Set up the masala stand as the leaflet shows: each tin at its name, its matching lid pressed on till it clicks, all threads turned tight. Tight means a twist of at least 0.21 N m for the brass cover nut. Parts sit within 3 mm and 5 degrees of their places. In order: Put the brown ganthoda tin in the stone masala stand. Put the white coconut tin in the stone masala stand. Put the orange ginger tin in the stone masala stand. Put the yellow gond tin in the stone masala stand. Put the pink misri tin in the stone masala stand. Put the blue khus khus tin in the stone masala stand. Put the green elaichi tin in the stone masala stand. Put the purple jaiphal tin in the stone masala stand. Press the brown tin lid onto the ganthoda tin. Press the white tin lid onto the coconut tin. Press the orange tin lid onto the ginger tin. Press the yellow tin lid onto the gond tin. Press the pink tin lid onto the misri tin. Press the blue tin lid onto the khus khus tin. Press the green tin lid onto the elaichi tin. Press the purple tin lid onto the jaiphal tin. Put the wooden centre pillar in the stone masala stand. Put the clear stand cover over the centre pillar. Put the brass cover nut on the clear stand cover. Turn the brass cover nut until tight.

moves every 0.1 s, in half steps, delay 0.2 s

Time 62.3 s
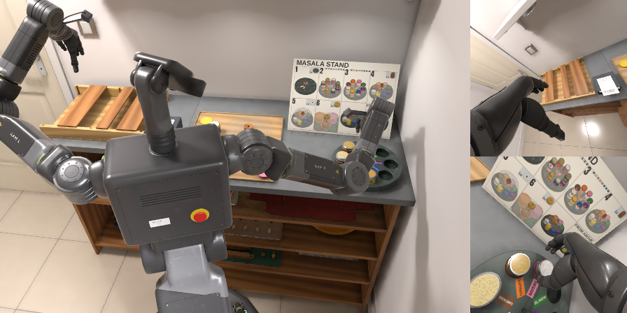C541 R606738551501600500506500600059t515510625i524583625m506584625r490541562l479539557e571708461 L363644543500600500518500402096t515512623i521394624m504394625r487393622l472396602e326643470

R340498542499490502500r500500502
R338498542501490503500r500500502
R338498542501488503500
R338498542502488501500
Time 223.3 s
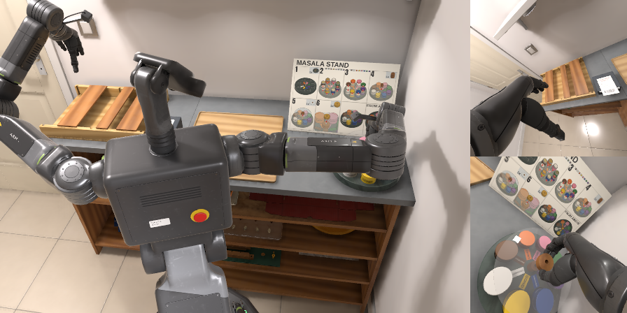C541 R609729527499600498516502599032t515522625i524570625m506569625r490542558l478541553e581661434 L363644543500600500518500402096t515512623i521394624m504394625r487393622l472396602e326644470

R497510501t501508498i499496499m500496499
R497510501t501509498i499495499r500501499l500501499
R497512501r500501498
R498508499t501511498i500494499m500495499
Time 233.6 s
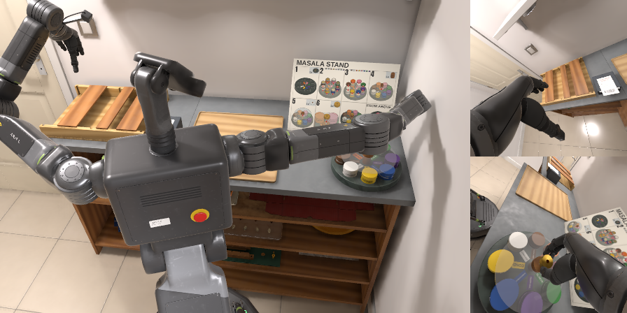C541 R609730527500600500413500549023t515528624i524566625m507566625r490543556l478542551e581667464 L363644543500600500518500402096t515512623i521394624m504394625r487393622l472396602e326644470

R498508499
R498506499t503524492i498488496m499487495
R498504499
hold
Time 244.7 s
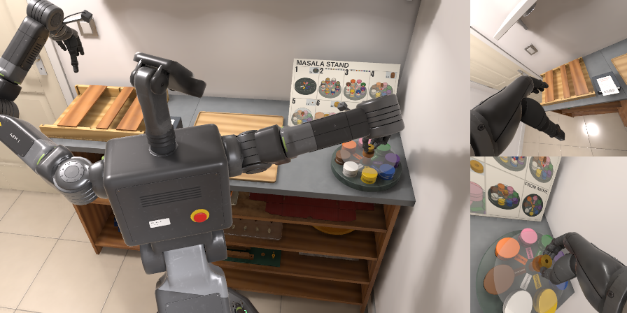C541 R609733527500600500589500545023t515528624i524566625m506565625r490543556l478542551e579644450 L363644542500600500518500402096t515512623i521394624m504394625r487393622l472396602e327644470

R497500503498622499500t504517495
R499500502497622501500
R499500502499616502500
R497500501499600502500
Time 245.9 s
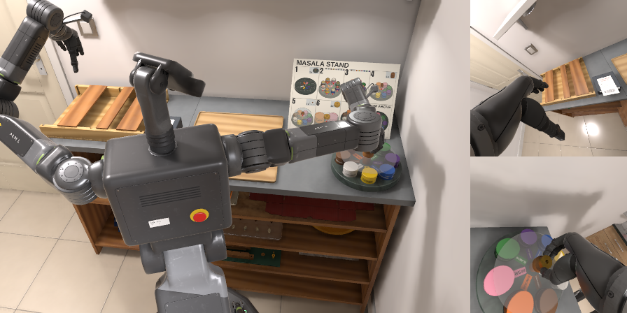C541 R609733527501600500558500419023t514528624i524566625m506565625r490543556l478542551e579671473 L362644543500600500518500402096t515512623i521394624m504394625r487393622l472396602e327644471

R500498500499490502500t500499500i500501500m500501500
R498498499499486502500t500499500
R497500501499470502500t500499500i500502500m500502500
R497500501502446501500t500499500i500502500m500502500
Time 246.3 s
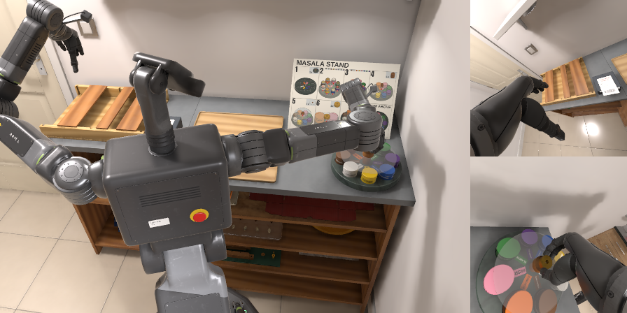C541 R609733527501600500561500421025t514526624i524567625m506565625r490543556l478542551e579671472 L362644543500600500518500402096t515512623i521394624m504394625r487393622l472396602e327644471

R498496499502414501500t500496500i500505500m500504500e512436441
R497494497500388500500t501495500m500505500r500500503l500500503
R496496494500372500500t501497500r500498506l501498505
R496498494500368500500r500499504l501497504
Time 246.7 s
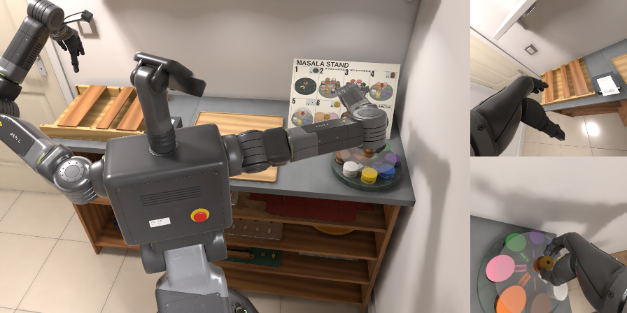C541 R609733528500600500583500444030t514524624i524570625m506569625r490543556l478542551e581664466 L363644543500600500518500402096t515512623i521394624m504394625r487393622l472396602e327644471

R497498497499370502500r500498505l501498504
R498496499499374502500r500499504l500499503
R500496500502400501500r500498503l500500502
R501494498503430499500r500500502l500500502
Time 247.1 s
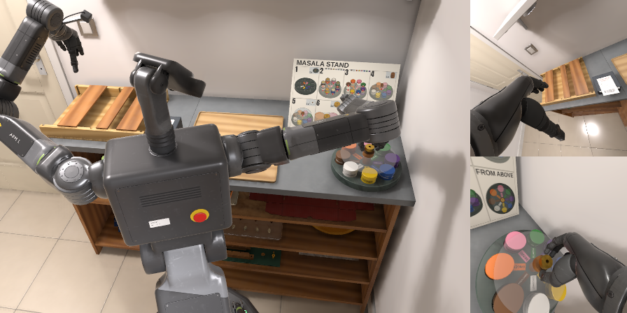C541 R609733527500600500597500525037t514521624i524573625m506573625r490541562l479539556e580647452 L362644542500600500518500402096t515512623i521394624m504394625r487393622l472396602e327644470

R500496500502450501500
R500496500500454500500r500500501
R497498501500456500500
R500496500500456500500
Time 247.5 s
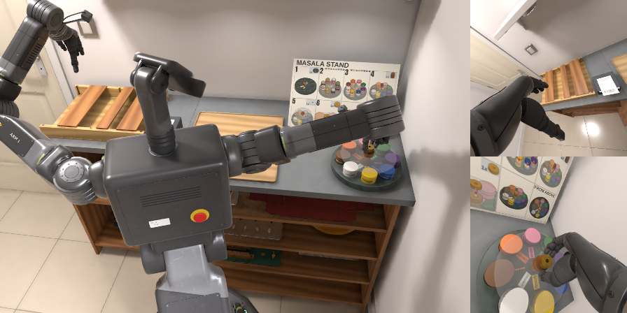C541 R609733527500600500570500572037t514521624i524573625m506573625r490540565l479539559e578640446 L363644542500600500518500402096t515512623i521394624m504394625r487393622l472396602e327644471

R501496498500458500500
R503496499503460499500
R497498501502458501500
R497498501500458500500
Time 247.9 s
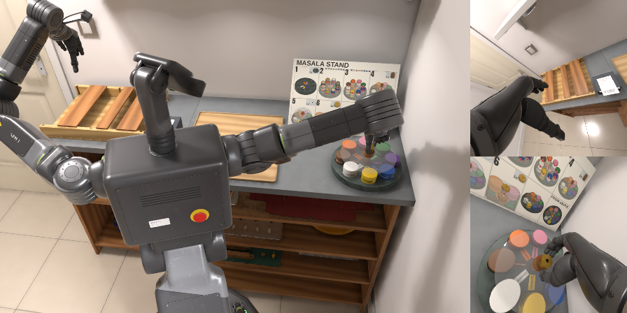C541 R609733527500600499546501589037t514521624i524573625m506573625r490540566l479539560e577638446 L362644543500600500518500402096t515512623i521394624m504394625r487393622l472396602e327644470

R497498501500458500500
R497498501499456497500
R497498501498444499500
R497498501498428499500
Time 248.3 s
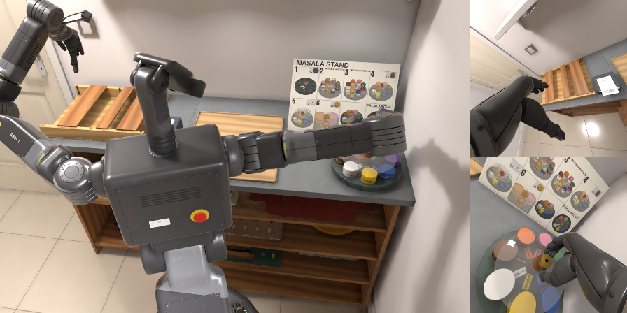C541 R609733527500600500522500598037t514521624i524573625m506573625r490540566l479539560e580650439 L363644542500600500518500402096t515512623i521394624m504394625r487393622l472396602e327644470

R497498501500412500500
R499498502502396501500
R499498502500382500500
R499496504500386500500
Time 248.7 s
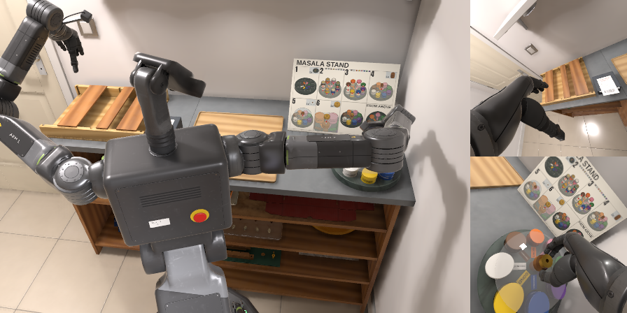C541 R609733527500600499479501598037t514521624i524573625m506573625r490540566l479539560e582662440 L363644542500600500518500402096t515512623i521394624m504394625r487393622l472396602e327644470

R497496503500402500500
R496498501500438500500
hold
hold
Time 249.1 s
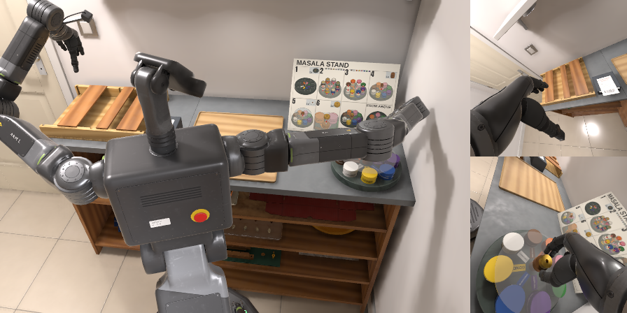C541 R609733528499600501416499555037t514521624i524573625m506573625r490540566l479539560e581668464 L363644543500600500518500402096t515512623i521394624m504394625r487393622l472396602e326644470

R499498496
hold
Rt501504500i500496500m500496500
Rt501505500
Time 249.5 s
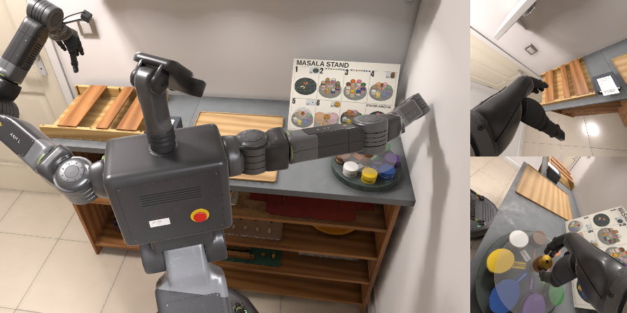C541 R609733527499600500413499549037t514521624i524573625m506573625r490540566l479539560e581669465 L362644543500600500518500402096t515512623i521394624m504394625r487393622l472396602e326644470

Ri500496500m500496500
Rt500504500i500496500m500496500
Rt500503500i500496500m500496500
Rt500499500i499500500m500496500
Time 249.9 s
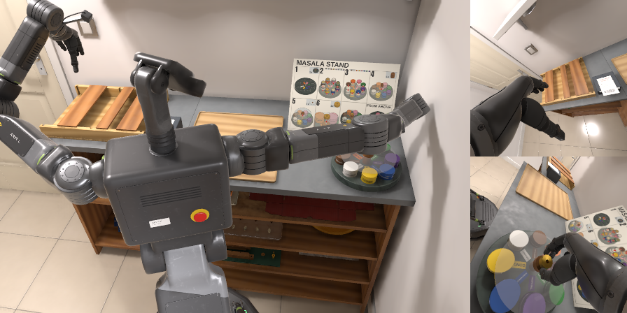C541 R609733527500600500413500549027t515526624i524568625m506568625r490540566l479539560e581669465 L363644543500600500518500402096t515512623i521394624m504394625r487393622l472396602e326644470

Rt501511497i499495498m500496498r500500499l500500499
Rt502526491i498488496m500489495r500500497l501500497
R501498498500508500500t503530489i499486495m500487494
R501496498500530500500i498485496m500486495r500500497l501501497
R499498497501558498500r500500497
R499498497501586498500t503530488i498484495m499485494r500500497l500500498
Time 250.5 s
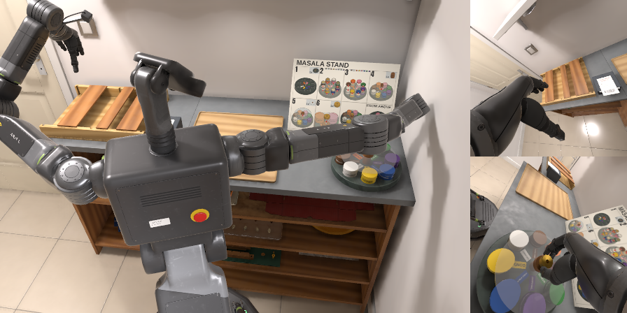C541 R609733527499600500415500552022t516529624i524566625m506567625r490540563l479539557e582668463 L363644543500600500518500402096t515512623i521394624m504394625r487393622l472396602e327644470

R499498497500606500500t502527489i498485495m499486494r500500497l500500498
R499498497500614500500t502525491i498487496m499487495l500500498
R499498497500608500500t502522493i498489497m499488496r500501497l500501498
R499498497501592498500t502520493m500489496l500501498
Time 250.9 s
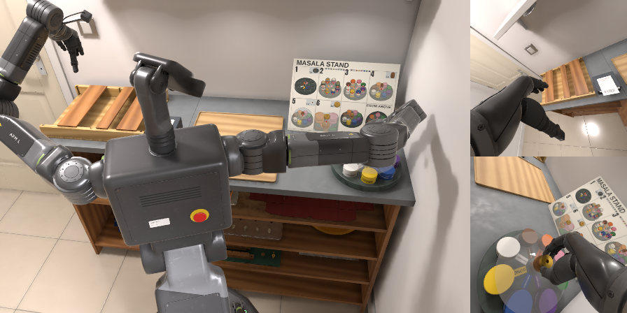C541 R609733527500600500456500590022t515529624i524566625m506567625r490540560l479540554e582664443 L362644542500600500518500402096t515512623i521394624m504394625r487393622l472396602e327644470

R501498498501576498500t502519494i498490497m500490496
R501498498501566498500t501517495r499501499l500501499
R501498498500560500500i498491497m499491496l500501499
R501498498500552500500i498491498m499491497r500501499
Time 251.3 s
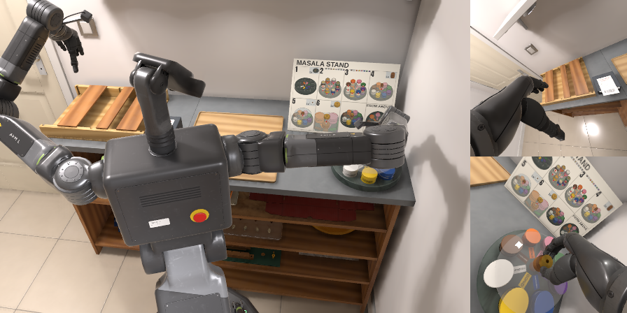C541 R609733527500600500507500600023t516529624i524566625m507567625r490541557l478541552e581655438 L362644543500600500518500402096t515512623i521394624m504394625r487393622l472396602e327644471

R501498498500546500500t501519494r500502499
R499498497500542500500t501522493i498489497m500490496e481438555
R499500497500540500500e488464530
R499498497500540500500t501521493e502502501
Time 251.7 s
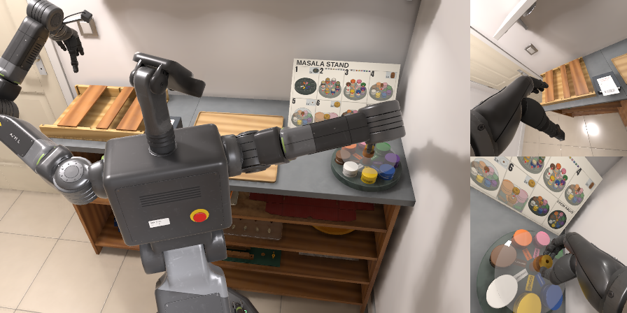C541 R609733527500600500544500590023t516528624i524566625m506566625r490543556l478542551e577637447 L362644543500600500518500402096t515512623i521394624m504394625r487393622l472396602e327643471

R499500497498554499500t501520493
R498498499498576499500
R500498500499596497500
R500498500501608498500
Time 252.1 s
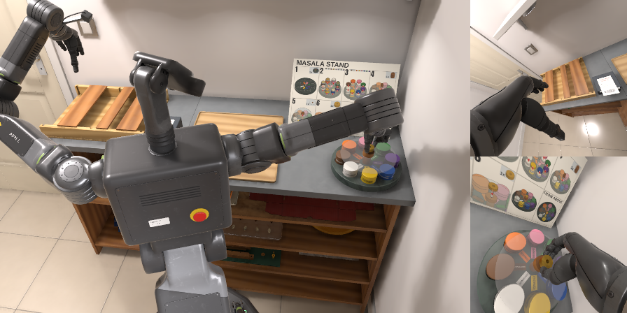C541 R609733527499600500569501572023t515529624i524566625m506567625r490543556l478542551e578640447 L363644543500600500518500402096t515512623i521394624m504394625r487393622l472396602e326643470

R500498500500616500500
R500498500500620500500t502522493
R500498500498620499500
R501498498498618499500
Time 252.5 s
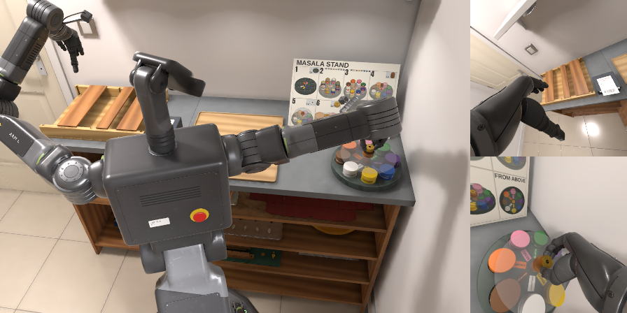C541 R609733527500600501600500509023t515528624i524565625m506566624r490543556l478542551e581650456 L362644543500600500518500402096t515512623i521394624m504394625r487393622l472396602e326643470

R499498497497616501500
R499498497499602502500
R499498497499580502500t503522493i499491497
R497498497500546500500
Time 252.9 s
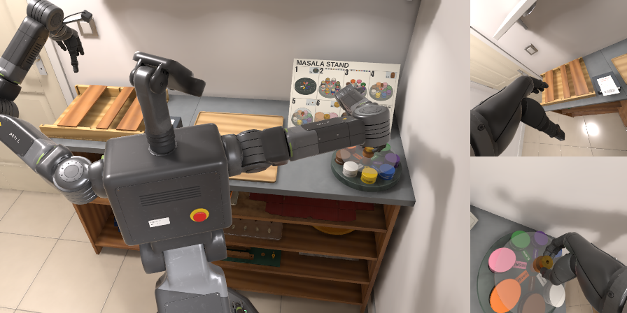C541 R609733528500600500584500445023t514528624i524565625m506566624r490543556l478542551e581663466 L363644543500600500518500402096t515512623i521394624m504394625r487393622l472396602e326643470

hold
hold
R499498497500496500500t503519494i499492498m499491497
R498498499500492500500t501509498i499497499m500496499
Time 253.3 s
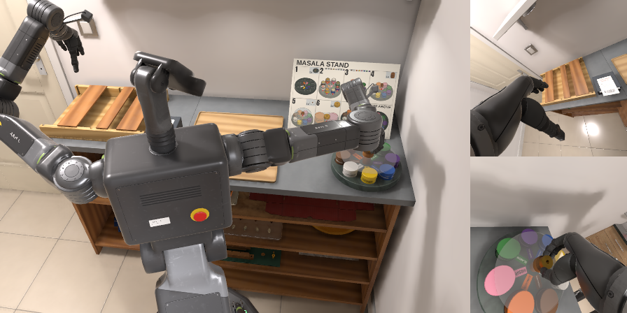C541 R609733528500600500558500419023t514528624i524565625m506566624r490543556l478542551e579671472 L363644543500600500518500402096t515512623i521394624m504394625r487393622l472396602e326643470

R498498499500490500500t499500500i500501500m501500500
R498498499500486500500t500499500m500501500
R498498499500470500500t500498500i500501500m500502500
R498498499500448500500i500502500m500502500
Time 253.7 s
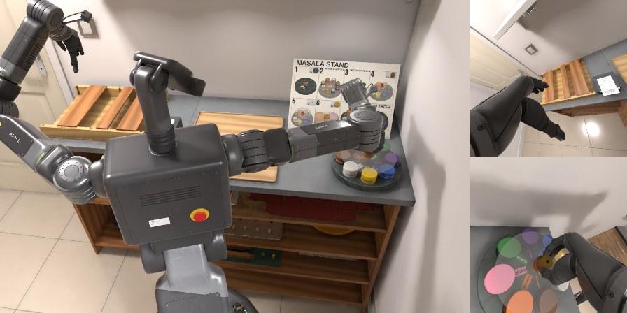C541 R609733528500600500561500421025t515527624i524566625m506567625r490543556l478542551e579670472 L362644543500600500518500402096t515512623i521394624m504394625r487393622l472396602e326643470

R499496497500414500500t499497500i500504500m500504500e511436443
R499496496500388500500t500495500i500504500m500504500r500498503l501498502
R498496495500372500500i500504500r500497504l500499503
R497496497500370500500t500498500r500499505l500498506
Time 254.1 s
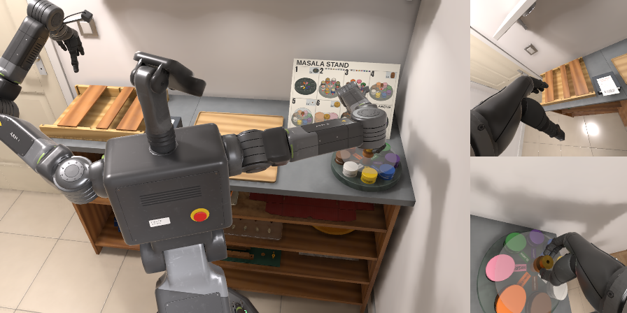C541 R609733528500600500588500453032t515524624i524570625m506571625r490543556l478542551e581659462 L363644543500600500518500402096t515512623i521394624m504394625r487393622l472396602e326644470

R497496497500368500500r500499503e488422424
R499496497502374501500r500500502l500500502
R498496499502400501500r500500502l501500502
R500496500502432501500r500500502
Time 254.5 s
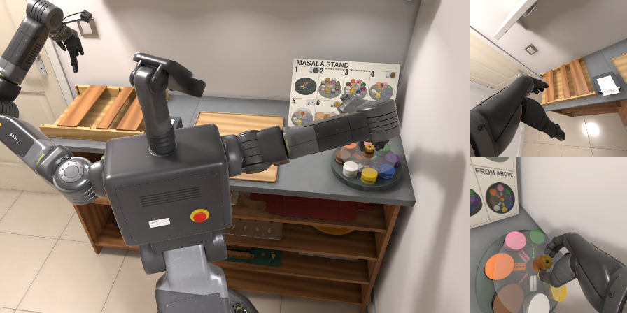C541 R609734527500600499593500536037t515520624i524573625m506573625r490540561l478539557e579644449 L362644542500600500518500402096t515512623i521394624m504394625r487393622l472396602e327643470

R499496502502450501500r500500502
R500496500502456501500r500500502l500500501
R498496499500458500500r500500502l500500501e489472513
R498496499500458500500r500500502
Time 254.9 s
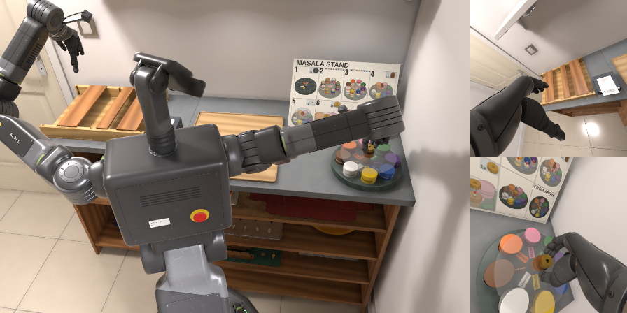C541 R609734527500600499570500571037t515521624i524573625m506573625r490541564l479539558e578640446 L363644542500600500518500402096t515512623i521394624m504394625r487393622l472396602e327643470

R500496500501460498500
R502496501503460499500
R500498500500460500500
R497498501500458500500
